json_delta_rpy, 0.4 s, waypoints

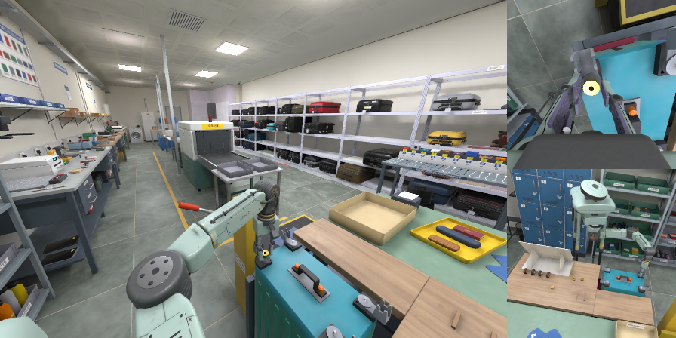R 679 343 52, 0 0 -100, 83 -55 0, 32. Base. Head 37 17. Camera 230 57 536, 76 58 -29, 61 -80 0

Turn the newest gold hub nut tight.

{"arm": {"position": {"x": -0.9, "y": -0.2, "z": -0.2}, "rotation": {"roll": 0.0, "pitch": 0.0, "yaw": 34.2}}}
